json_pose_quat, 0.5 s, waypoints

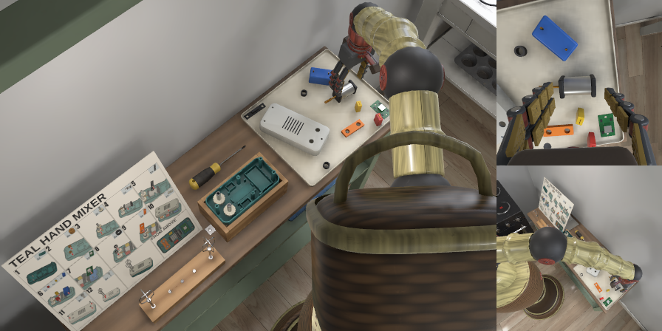R 704 -226 78, 0 0 -100, 23 -97 0, 79. Base. Camera -38 339 1439, 39 -13 -91, -33 -94 -1
{"arm": {"position": [0.704, -0.226, 0.078], "rotation": [0.001, 0.993, 0.116, 0.002], "gripper": 0.079}, "base": [0.000, 0.000, 0.000]}

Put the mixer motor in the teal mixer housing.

{"arm": {"position": [0.704, -0.221, 0.050], "rotation": [0.002, 0.993, 0.120, 0.007]}}
